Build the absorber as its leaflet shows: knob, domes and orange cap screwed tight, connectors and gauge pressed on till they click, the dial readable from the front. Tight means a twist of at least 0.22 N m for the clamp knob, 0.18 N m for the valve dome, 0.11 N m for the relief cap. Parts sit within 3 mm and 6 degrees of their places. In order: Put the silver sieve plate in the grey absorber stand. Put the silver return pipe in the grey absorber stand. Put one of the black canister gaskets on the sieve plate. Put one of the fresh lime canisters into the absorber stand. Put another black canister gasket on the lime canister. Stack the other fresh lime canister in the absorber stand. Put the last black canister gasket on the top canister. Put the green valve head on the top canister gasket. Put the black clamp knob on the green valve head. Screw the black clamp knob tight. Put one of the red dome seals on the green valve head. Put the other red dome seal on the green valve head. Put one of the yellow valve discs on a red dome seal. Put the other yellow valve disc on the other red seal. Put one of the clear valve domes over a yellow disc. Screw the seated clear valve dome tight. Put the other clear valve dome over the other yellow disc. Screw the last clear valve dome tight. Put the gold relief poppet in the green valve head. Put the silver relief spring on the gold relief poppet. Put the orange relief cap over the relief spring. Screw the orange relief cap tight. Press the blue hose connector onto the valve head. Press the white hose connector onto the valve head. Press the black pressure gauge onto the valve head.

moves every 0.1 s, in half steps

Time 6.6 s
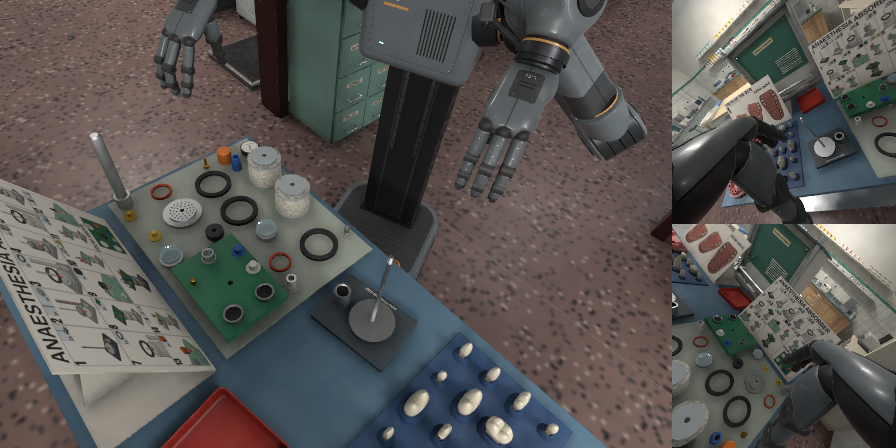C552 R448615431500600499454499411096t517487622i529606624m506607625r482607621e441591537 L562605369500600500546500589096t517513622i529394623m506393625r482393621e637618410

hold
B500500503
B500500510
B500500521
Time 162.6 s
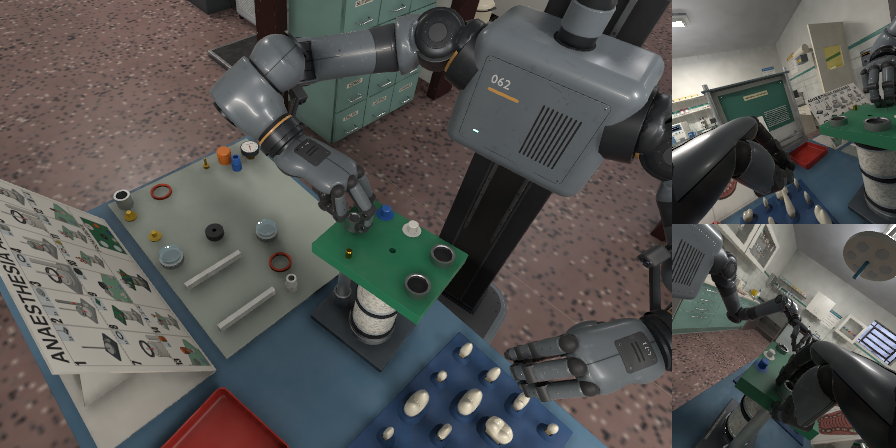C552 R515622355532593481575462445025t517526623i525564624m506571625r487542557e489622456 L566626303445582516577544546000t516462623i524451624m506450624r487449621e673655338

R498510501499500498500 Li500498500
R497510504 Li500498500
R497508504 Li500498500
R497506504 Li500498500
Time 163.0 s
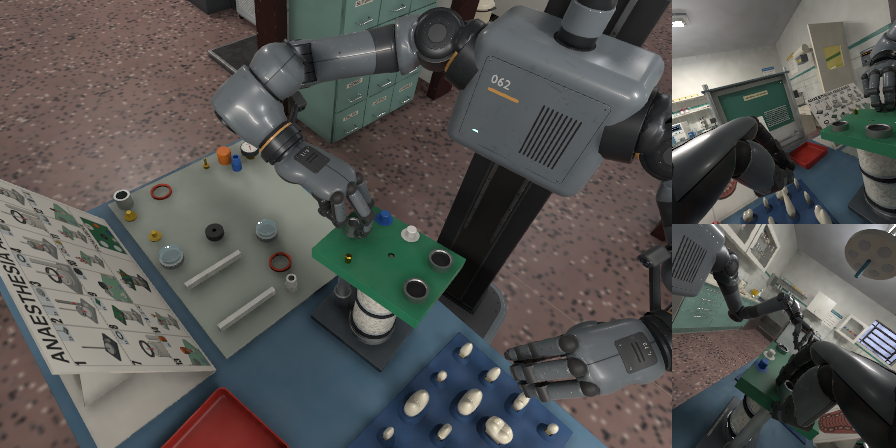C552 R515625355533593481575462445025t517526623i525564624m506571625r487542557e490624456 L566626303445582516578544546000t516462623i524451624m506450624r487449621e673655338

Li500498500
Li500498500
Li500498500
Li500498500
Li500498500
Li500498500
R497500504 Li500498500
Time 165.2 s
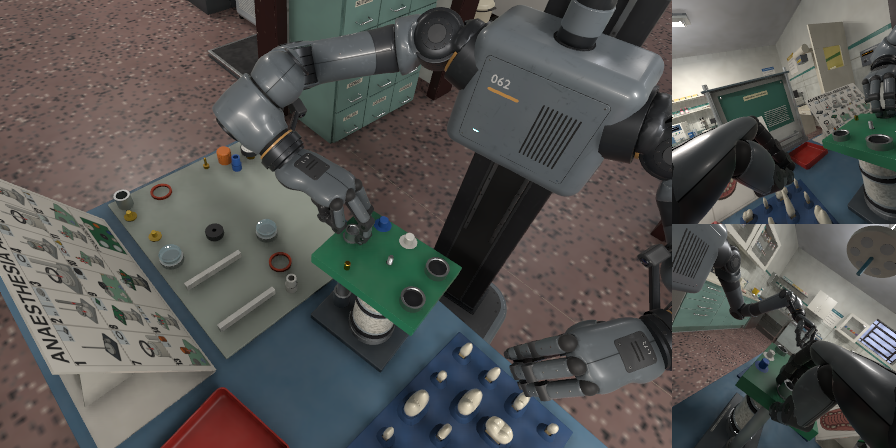C552 R515628355532593481575463445030t517524623i525567625m506575626r487542557e490625457 L566626303445582516578544546000t516462623i524451624m506450624r487449621e673655338

Rt500497500i500502500m500501499 Li500498500
Rt500493500i501510500m500505499r500499503 Li500498500
Rt500488500i502516499m500512499r500499505 Li500498500
Rt500488500i502517499m500514498r500499505 Li500498500
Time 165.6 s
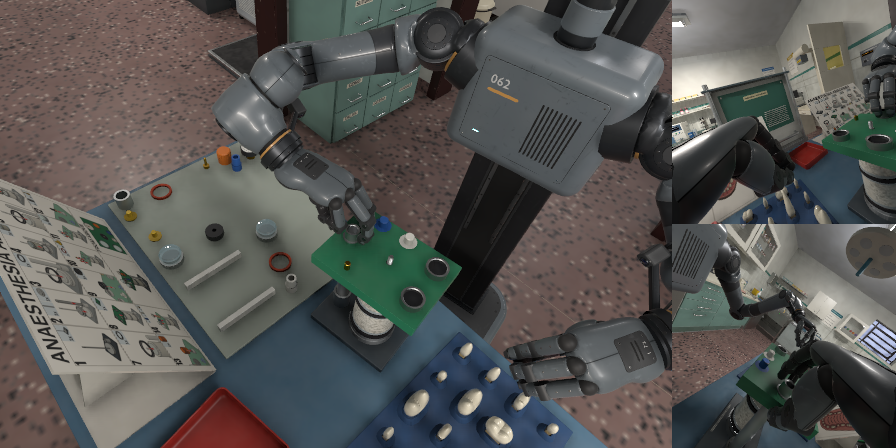C552 R515629355533593481575462445048t517516624i526579625m506583625r487541560e490625457 L566626303445582516578544546000t516462623i524451624m506450624r487449621e673655338

Rt500492500i501508499m500506499r500499506 Li500498500
Ri500502500m500499500r500499505 Li500498500
Rm500495501 Li500498500
R498496501r500500502 Li500498500
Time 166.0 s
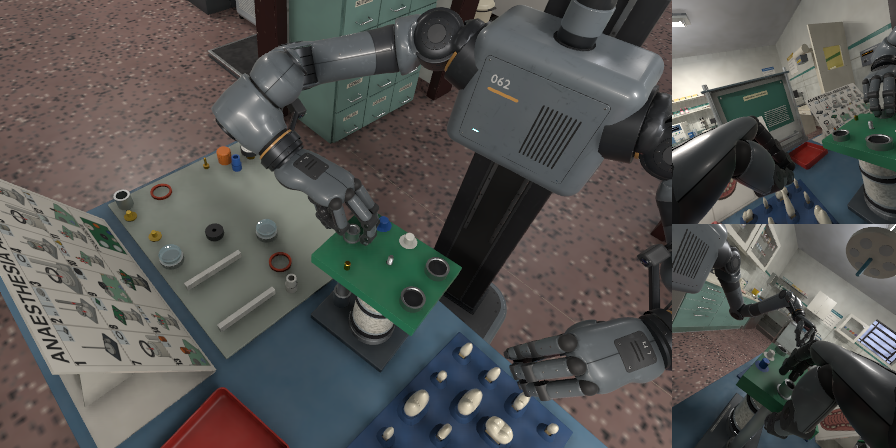C552 R515629355533593481575462445057t517510623i527584624m506584625r487540566e490625457 L566626303445582516578544546000t516462623i524451624m506450624r487449621e673655338

R495484504 Li500498500
R492470506e494480501 Li500498500
R487454506 Li500498500
R483450510503504501500 Li500498500
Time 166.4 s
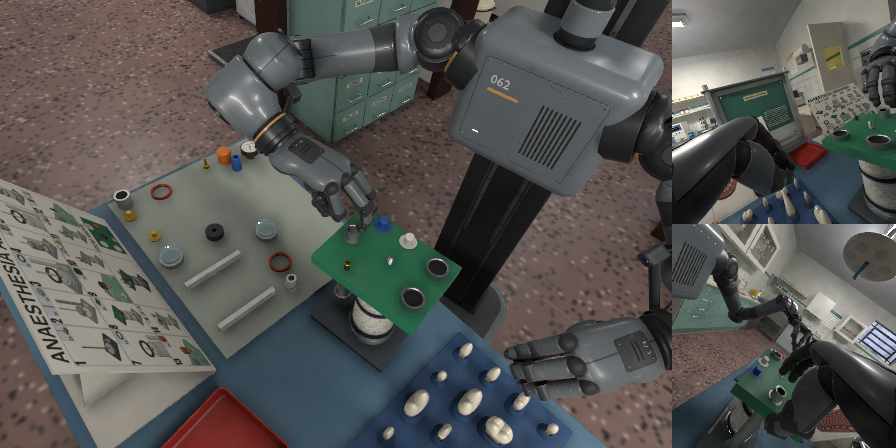C552 R513621356532593481575462445057t517510623i527583624m506583625r487540566e489622457 L566626303445582516578544546000t516462623i524451624m506450624r487449621e673655338

R468470517505512502500 Li500498500
R453500527509522505500 Li500498500
R441524534510528506500 Li500498500
R434538538510532506500 Li500498500
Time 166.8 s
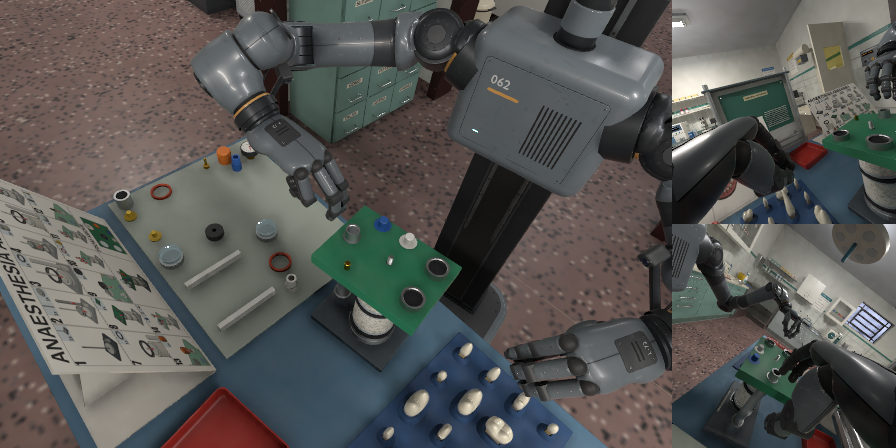C552 R501622363526595482565469430057t517510623i527583624m506583625r487540566e489618464 L566626303445582516578544546000t516462623i524451624m506450624r487449621e673655338

R432544539512534507500e512480567 Li500498500
R434544538512534507500e513476560 Li500498500
R433544536512534507500e514478553 Li500498500
R433544536512534507500e515474550 Li500498500
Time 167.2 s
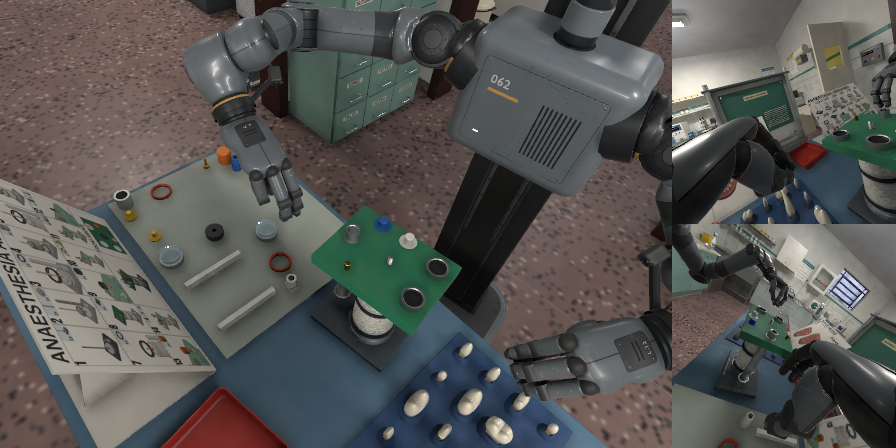C552 R488631370518597484548478415057t517510623i527583624m506583625r487540566e492614477 L566626303445582516578544546000t516462623i524451624m506450624r487449621e673655338

R431544537512534507500 Li500498500
R432544539512532507500 Li500498500
R434544538512532507500 Li500498500
R431544537512534507500 Li500498500
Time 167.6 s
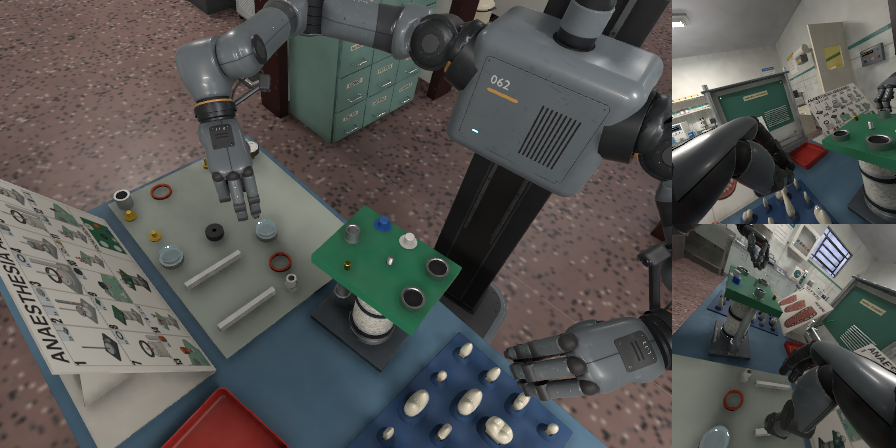C552 R471642379508599491523489403057t517510623i527583624m506583625r487540566e495609486 L566626303445582516578544546000t516462623i524451624m506450624r487449621e673655338

R433544536511534508500 Li500498500
R433546536511534508500 Li500498500
R438550533512530507500 Li500498500
R448554527510526506500 Li500498500
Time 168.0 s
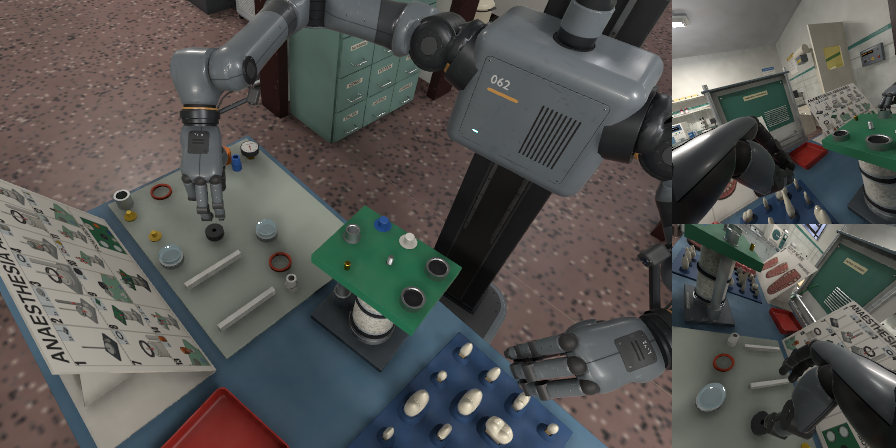C552 R456652387502600498499498400057t517510623i527583624m506583625r487540566e497606490 L566626303445582516578544546000t516462623i524451624m506450624r487449621e673655338

R466556518506518504500 Li500498500
R483552510504510503500 Li500498500
R493540503 Li500498500
R498526501 Li500498500
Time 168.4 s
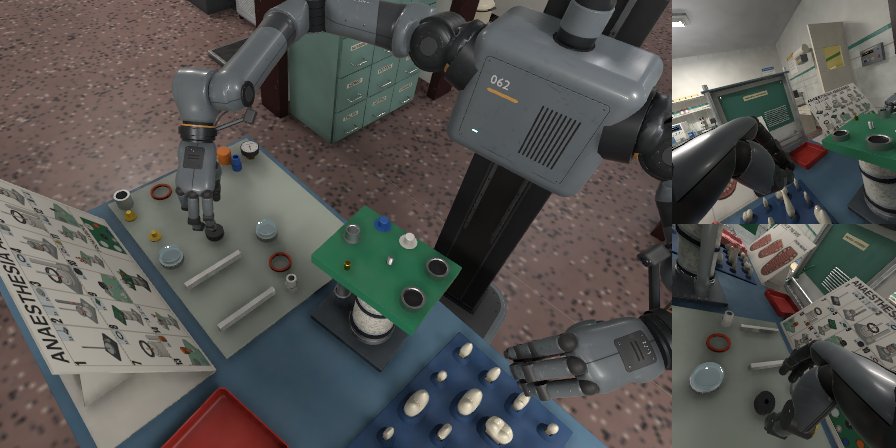C552 R453663389501600500492500400057t517510623i527583624m506583625r487540566e497608490 L566626303445582516578544546000t516462623i524451624m506450624r487449621e673655338

Li500498500
Li500498500
Li500498500
R500500500 Li500498500
Li500498500
Li500498500
Li500498500
Li500498500
R502502499 Li500498500
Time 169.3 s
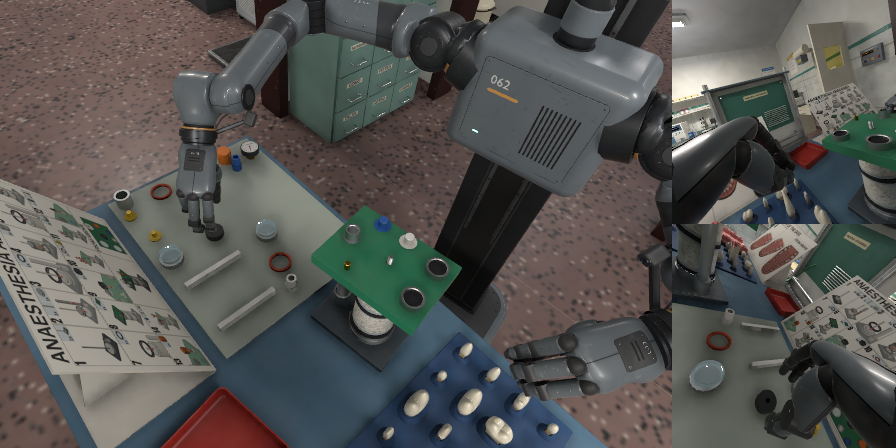C552 R453663389500600500492500400057t517510623i527583624m506583625r487540566e497609490 L566626303445582516578544546000t516462623i524451624m506450624r487449621e673655338

R500510500 Li500498500
R499522498 Li500498500
R499536498e497510495 Li500498500
R499542498e501516497 Li500498500
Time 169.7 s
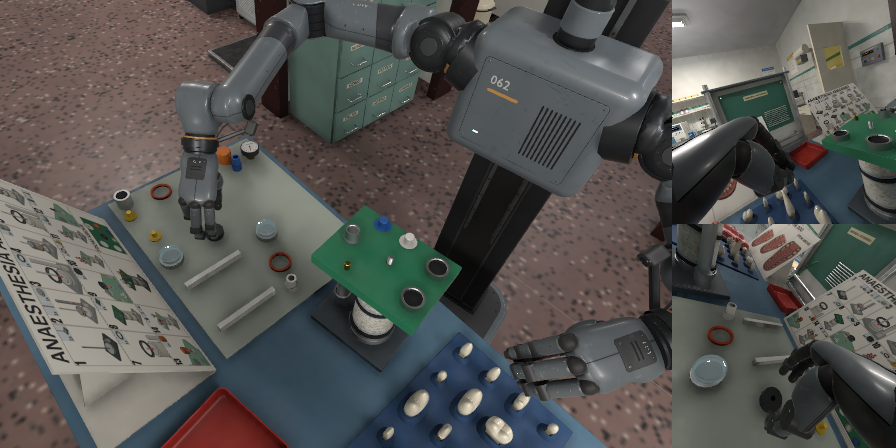C552 R452669389500600500492500400057t517510623i527583624m506583625r487540566e497611489 L566626303445582516578544546000t516462623i524451624m506450624r487449621e673655338

R499540498e500520496 Li500498500
R500536500 Li500498500
R500526500 Li500498500
R500514500 Li500498500
